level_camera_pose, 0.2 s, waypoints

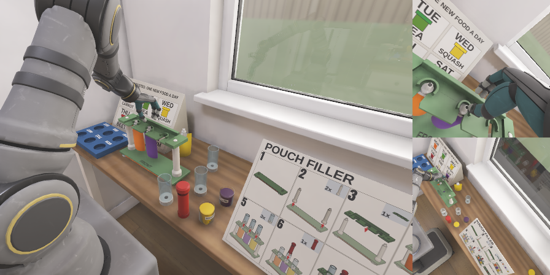R -199 325 685, 3 99 10, 73 -9 68, 23, tips 13 22 104, 18 57 106, 4 57 106. Base. Camera 532, 2 51 86, 100 -4 0
R450581421503599510573491568023t500500500i500500500m500500500 B500500500

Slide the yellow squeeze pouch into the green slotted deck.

R457575430502600507544493590024t500499500i500501500m500501500
